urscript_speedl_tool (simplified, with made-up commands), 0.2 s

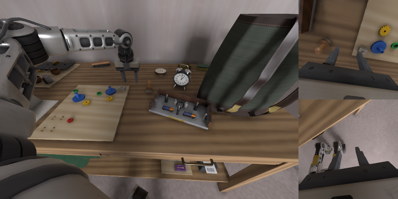R 390 227 41, 0 100 0, 95 0 -31, 44. L -102 302 509, 2 99 14, -100 1 7, 54. Base. Head 27 41. Camera 1173, 0 66 76, 100 0 0

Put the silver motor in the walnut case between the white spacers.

right: speedl(in_tool([0.000, 0.000, 0.000, 0.00, 0.00, 0.00]), a=5)
right: rq_move(153)
left: speedl(in_tool([-0.073, 0.206, 0.017, -0.02, -0.10, 0.14]), a=5)
left: rq_move(124)
set_base([0.000, 0.000, 0.00])
set_head([0.00, 0.00])
